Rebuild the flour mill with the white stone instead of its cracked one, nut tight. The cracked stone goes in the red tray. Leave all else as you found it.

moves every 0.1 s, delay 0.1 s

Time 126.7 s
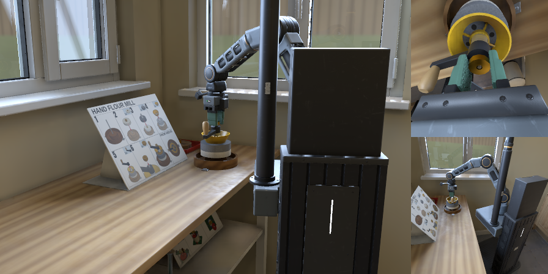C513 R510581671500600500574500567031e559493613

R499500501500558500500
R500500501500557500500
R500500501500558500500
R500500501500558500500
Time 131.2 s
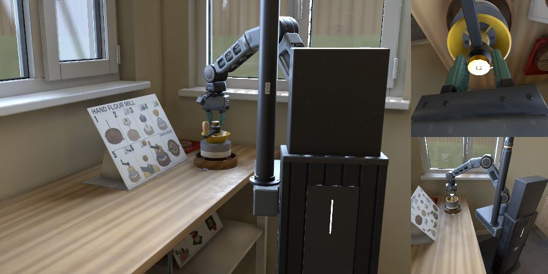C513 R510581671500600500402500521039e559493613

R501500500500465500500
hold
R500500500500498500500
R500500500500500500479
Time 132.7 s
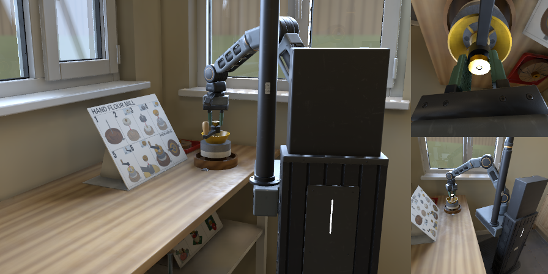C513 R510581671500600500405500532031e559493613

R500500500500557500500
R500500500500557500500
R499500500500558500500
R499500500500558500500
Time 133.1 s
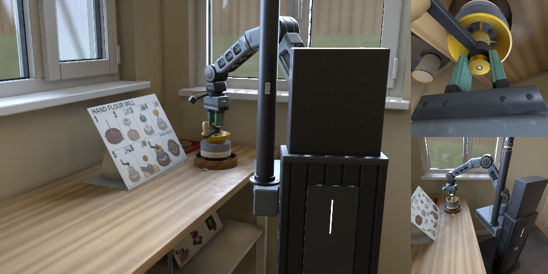C513 R510581671500600500450500587031e559493613

R499500500500558500500
R499500501500558500500
R499500501500558500500
R499500501500558500500
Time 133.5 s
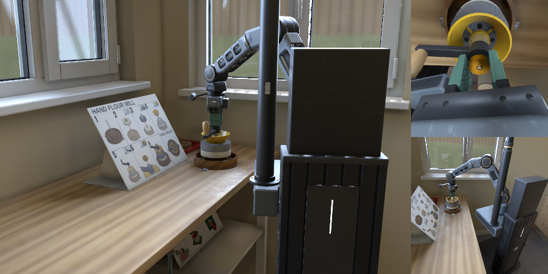C513 R510581671500600500541500591031e559493613

R499500501500558500500
R499500501500557500500
R499500501500557500500
R500500501500558500500
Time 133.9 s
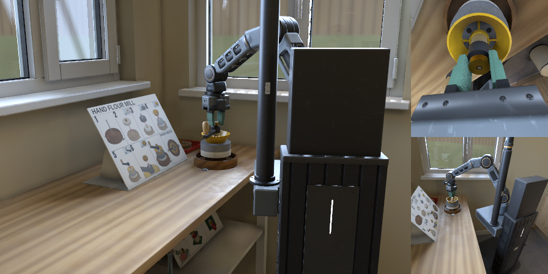C513 R510581670500600500595500531031e559493613

R500500501500558500500
R500500501500558500500
R500500501500558500500
R500500501500558500500
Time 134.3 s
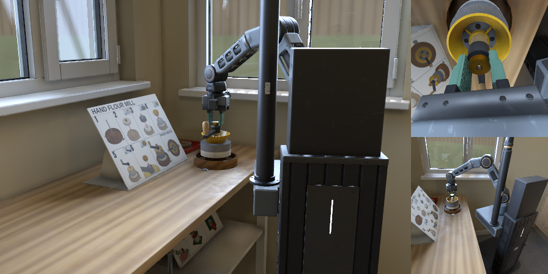C513 R510581671500600500587500450031e559493613

R500500501500558500500
R500500501500558500500
R500500501500557500500
R501500501500557500500
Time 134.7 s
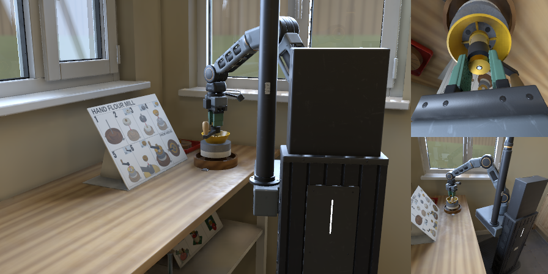C513 R510581671500600500521500402031e559493613

R501500501500558500500
R501500501500554500510
R501500500500535500509
hold
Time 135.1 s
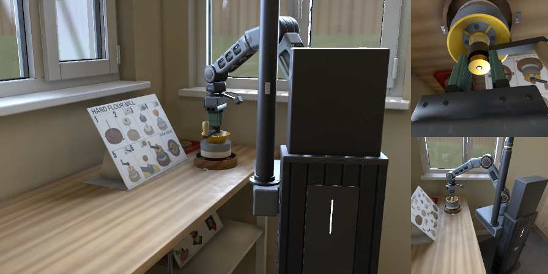C513 R510581671500600500446500416031e559493613

hold
R500500500500500500500
hold
hold
hold
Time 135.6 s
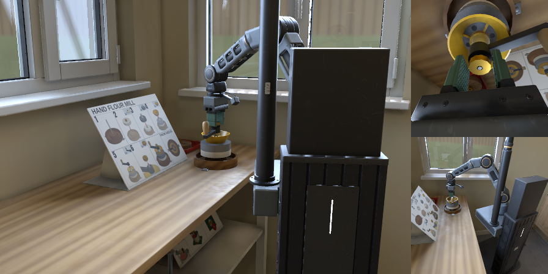C513 R510581671500600500441500419040e559493613

R500500500500477500500
R500500500500453500500
R500500500500443500500
R500500500500442500500
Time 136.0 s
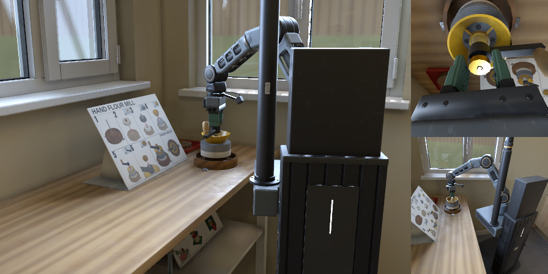C513 R510581671500600500491500400040e559493613

R500500500500443500500
R500500500500443500500
R501499500500442500500
R501499500500442500500
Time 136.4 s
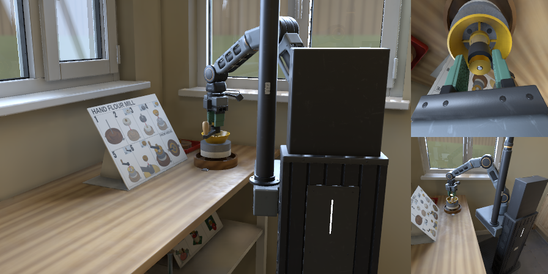C513 R510581671500600500567500426040e559493613

R500500500500442500500
R500500500500442500500
R500500500500442500500
R500500500500443500500
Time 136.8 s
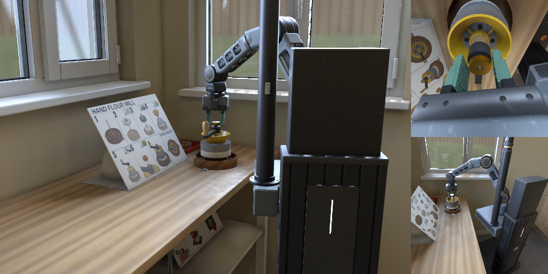C513 R510581671500600500600500501040e559493613

R500500500500443500500
R500500500500443500500
R500500500500442500500
R500500500500442500500
